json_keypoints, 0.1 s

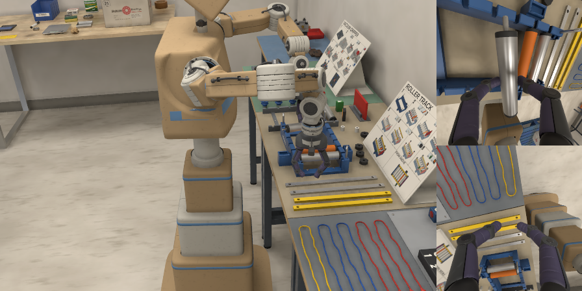R 341 -329 185, 0 0 -100, -98 18 0, 27, tips 0 -22 146, 0 21 147. L 387 102 126, 10 -33 -94, 28 -90 34, 25, tips 0 21 146, 0 -21 146. Base. Camera 137 -1534 995, -5 86 -50, 100 3 -5
{"right": {"points": [341.3, -329.7, 304.9, 364.6, -333.6, 184.9, 318.3, -325.0, 184.9], "thumb": [0.0, -22.2, 145.8], "index": [0.0, 21.5, 146.7]}, "left": {"points": [374.7, 140.7, 238.9, 393.0, 81.3, 133.8, 380.2, 121.9, 118.4], "thumb": [0.0, 20.5, 145.6], "index": [0.0, -21.4, 146.1]}, "base": [0.0, 0.0, 0.000]}

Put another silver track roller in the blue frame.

{"right": {"points": [341.6, -326.5, 305.7, 365.0, -330.7, 185.7, 318.5, -322.1, 185.7], "thumb": [0.0, -22.5, 146.2]}, "left": {"points": [374.9, 143.6, 238.9, 391.1, 90.6, 131.4, 382.4, 118.1, 120.9], "thumb": [0.0, -0.2, 136.5], "index": [0.0, 9.6, 131.2]}, "base": [5.8, 27.7, -0.093]}
